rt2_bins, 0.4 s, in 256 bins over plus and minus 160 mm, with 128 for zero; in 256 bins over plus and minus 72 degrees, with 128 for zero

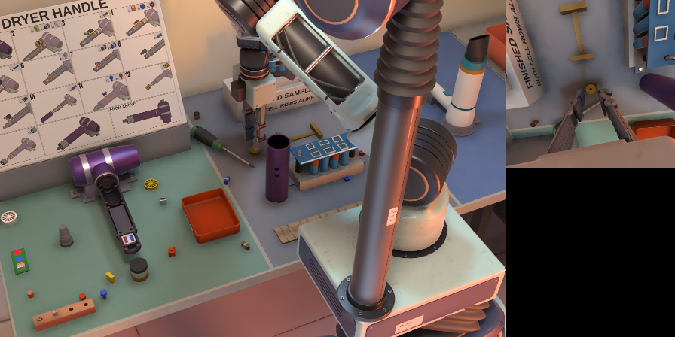R 519 66 50, 0 0 -100, -99 -11 0, 30. Base. Camera -633 562 1125, 67 -29 -68, -39 -92 0

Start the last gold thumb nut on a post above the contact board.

0 127 127 109 128 127 128 187 128 128 128
